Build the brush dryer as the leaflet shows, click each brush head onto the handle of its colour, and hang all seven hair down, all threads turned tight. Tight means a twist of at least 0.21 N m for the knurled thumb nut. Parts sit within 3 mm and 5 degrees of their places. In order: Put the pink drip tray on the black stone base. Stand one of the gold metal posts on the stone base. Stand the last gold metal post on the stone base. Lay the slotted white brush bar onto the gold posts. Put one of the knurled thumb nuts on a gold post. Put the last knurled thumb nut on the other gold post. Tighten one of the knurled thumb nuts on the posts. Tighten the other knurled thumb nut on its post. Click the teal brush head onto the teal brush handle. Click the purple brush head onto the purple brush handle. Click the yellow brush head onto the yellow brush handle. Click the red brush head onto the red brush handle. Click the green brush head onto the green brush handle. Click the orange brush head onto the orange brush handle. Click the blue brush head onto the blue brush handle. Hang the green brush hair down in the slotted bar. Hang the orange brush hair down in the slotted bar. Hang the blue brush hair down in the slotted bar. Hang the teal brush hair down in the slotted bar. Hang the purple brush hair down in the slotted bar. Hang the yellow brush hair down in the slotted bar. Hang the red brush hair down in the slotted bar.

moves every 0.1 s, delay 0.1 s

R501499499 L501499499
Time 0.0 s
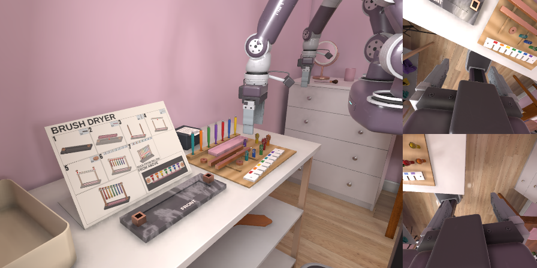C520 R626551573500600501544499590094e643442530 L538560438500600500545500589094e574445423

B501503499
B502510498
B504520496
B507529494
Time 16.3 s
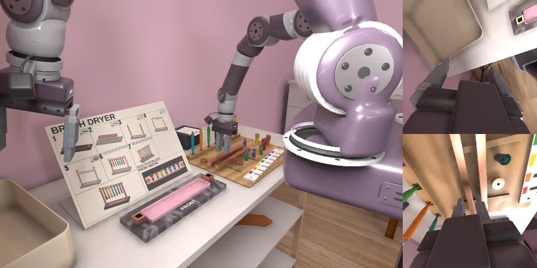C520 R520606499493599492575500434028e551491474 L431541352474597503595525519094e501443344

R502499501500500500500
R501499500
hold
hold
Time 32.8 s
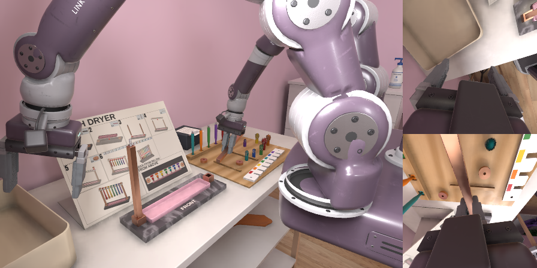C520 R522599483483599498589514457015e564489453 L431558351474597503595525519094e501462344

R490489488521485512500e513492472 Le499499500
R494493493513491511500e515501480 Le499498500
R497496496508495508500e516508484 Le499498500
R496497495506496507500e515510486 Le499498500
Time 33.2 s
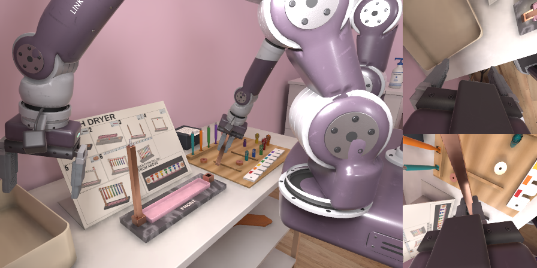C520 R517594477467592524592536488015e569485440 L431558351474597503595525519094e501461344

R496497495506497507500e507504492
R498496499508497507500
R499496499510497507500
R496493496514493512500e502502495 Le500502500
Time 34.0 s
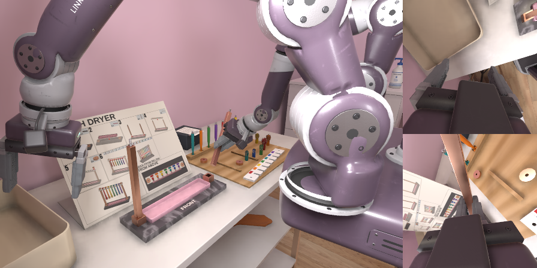C520 R512589471435563542575561526015e571488435 L431558351474597503595525519094e501461344

R484484469539482495500e465507480 Le501501500
R486487471540489490500e467508468
R489490475537495489500
R493499481528499491500
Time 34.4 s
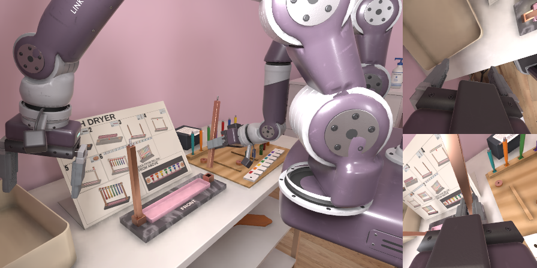C520 R505582459425541552565530570015e558491426 L431558351474597503595525519094e501461344

R496508488519500494500
R499512495509500497500
R501512499
R501507500
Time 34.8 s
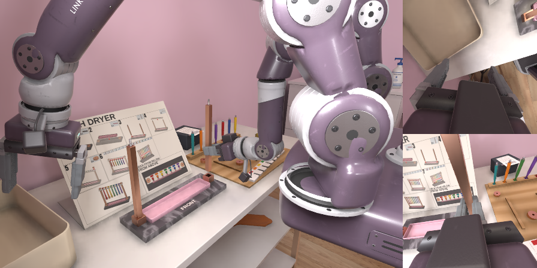C520 R502585453428530563566501575015e551500416 L431558351474597503595525519094e501461344

R501502500
hold
hold
hold
R501501500
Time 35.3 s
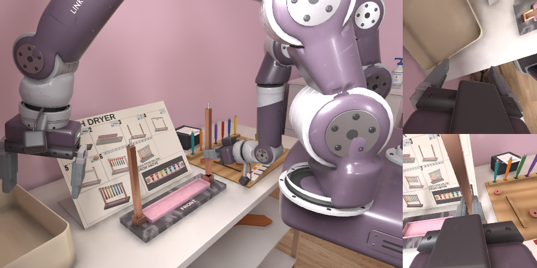C520 R503587453428531562566501575015e551501416 L431558351474597503595525519094e501461344

R502503501
R502504501
R501504500
R501505500
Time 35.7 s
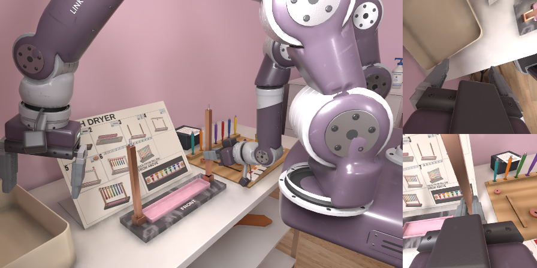C520 R503588453428531562566501575015e551502416 L431558351474597503595525519094e501461344

R502508500
R502512500
R501513500
R501512500500500500500
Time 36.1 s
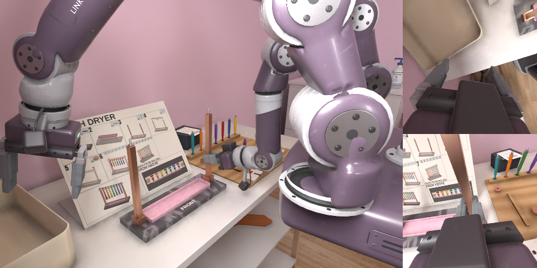C520 R503593453428531563566501575015e549508416 L431558351474597503595525519094e501461344

R502508500
R502504500
hold
R501501500500500500500
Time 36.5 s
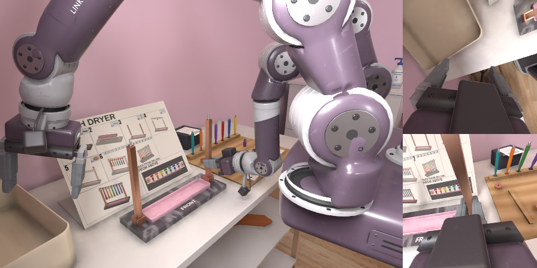C520 R503596453428530563566501575015e548510416 L431558351474597503595525519094e501461344

hold
R501501500500500500519
hold
hold
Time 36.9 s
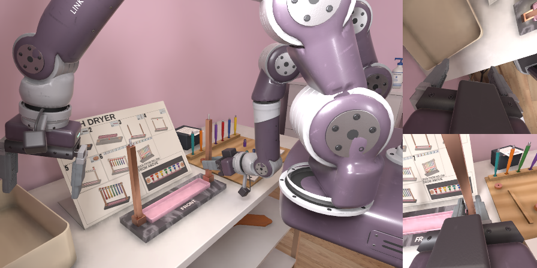C520 R503596453428530563566501575034e548511416 L431558351474597503595525519094e501461344

hold
R503498500
R507495496
R510492492
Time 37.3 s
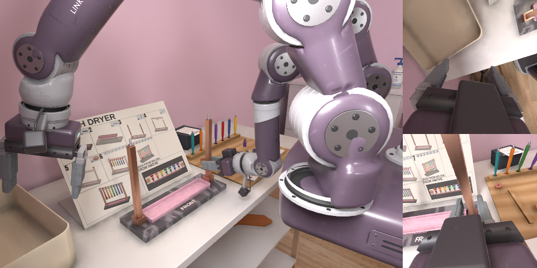C520 R503596452428530563566501575034e548511416 L431558351474597503595525519094e501461344

R511491491
R510491492
R508493494e499494493 Le500500500
R506495496e497496494
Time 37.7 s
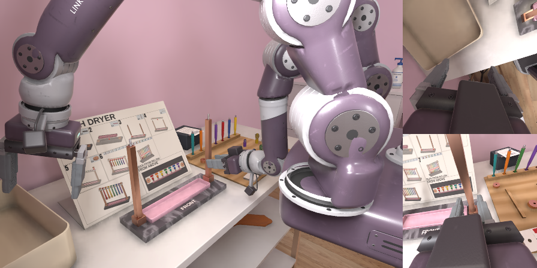C520 R508592448428530563566501575034e550506411 L431558351474597503595525519094e501461344

R504497498e499498497
Re500499499
hold
hold
L501498500
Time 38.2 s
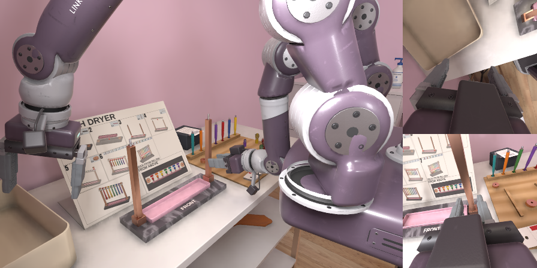C520 R508592448428530563566501575034e550506411 L431558351474597503595525519094e500461345

R501495500 L501495500
R501489500e499489500 L501488500e500490500
R501482500e498482500 L502480501e499481500
R501475501e499476500 L502475501e499475500
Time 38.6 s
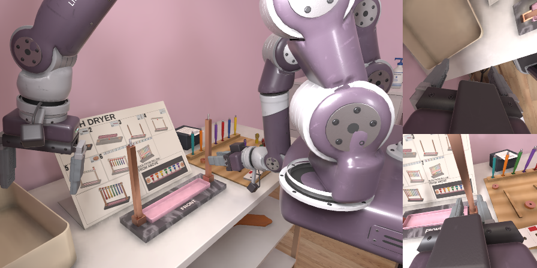C520 R508588448428530563566501575034e550504411 L431555351474597503595525519094e501459344

R502472501e501472500 L502472500e501475500
R501471500e501472500 L501471500e502475499
R501474500e500475500 L501473500e501476500
R502477500e500478500 L501476500e500478500
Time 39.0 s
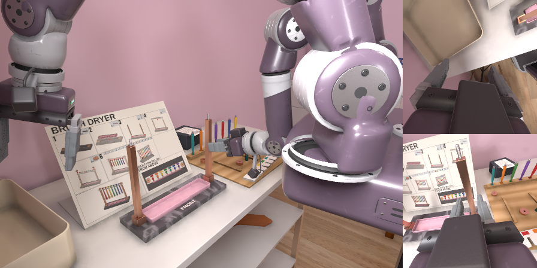C520 R508577448428530563566501575034e550492411 L431543351474597503595525519094e501448344

R502478500e500478500 L501477500e500478500
R501478500e500479500 L502478501e500479500
R501478501e500478500 L502478501e500478500
R502481501e499481500 L502480500e499479500
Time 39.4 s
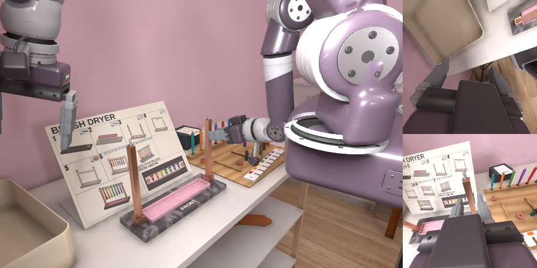C520 R508566448428530563566501575034e550480411 L431533351474597503595525519094e501436344

R502485500e498486500 L501484500e497482500
R501492500 L501492500e498490500
hold
hold
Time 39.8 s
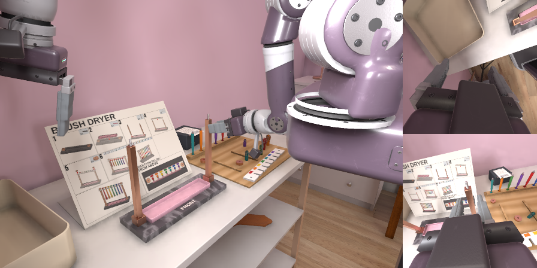C520 R508562448428530563566501575034e549477411 L431529351474597503595525519094e500431345

hold
R502499500
R502499500500500500524
R506502504500499496500
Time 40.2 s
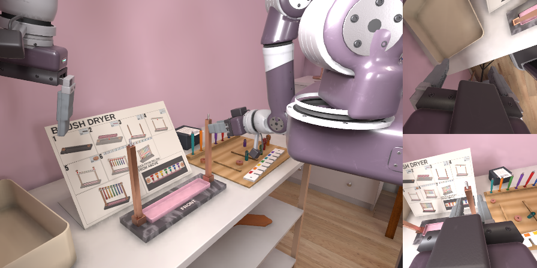C520 R508562448428530563566501575034e549476411 L431529351474597503595525519094e501431344

R512507510501496490500
R520513517503493482500
R528518523504491475500
R534523528504487470500
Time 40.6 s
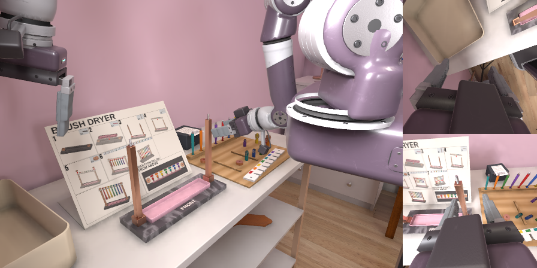C520 R514567453431542559559485580058e549475417 L431529351474597503595525519094e500431344

R539527531504484466500
R540529532503481466500
R541530532501478467500
R541530532499476468500
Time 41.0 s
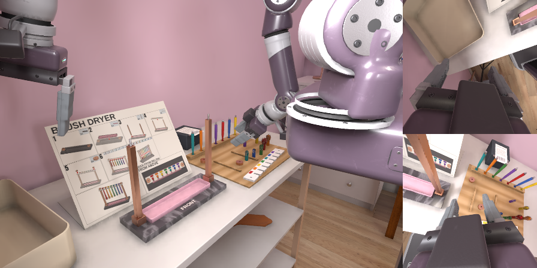C520 R530579467445570546522459589058e554471441 L431529351474597503595525519094e500431344

R541529532498475470500
R541530531497474472500
R540530530496473474500
R537528529494473476500
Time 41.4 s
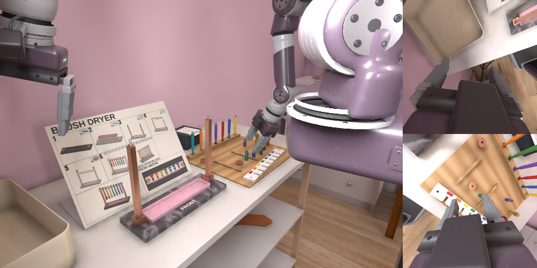C520 R548593481466590526468463587058e566471464 L431529351474597503595525519094e501431344

R534526527493474479500
R530523524493477483500
R526520521494481486500
R520515516495485489500
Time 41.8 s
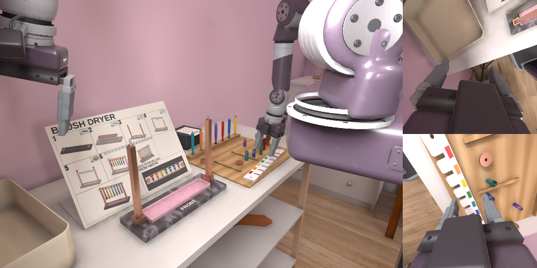C520 R562604493487599508430486570058e573477478 L431529352474597503595525519094e501431344

R514512512496489492500
R509508509497493494500
R506505506498495496500
R503502503500497498500
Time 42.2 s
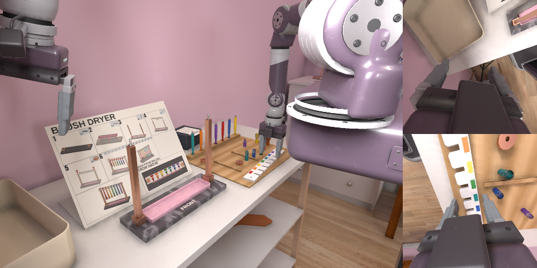C520 R569609498499600500419499558058e573482489 L431529352474597503595525519094e501431344

R500500501
hold
hold
hold
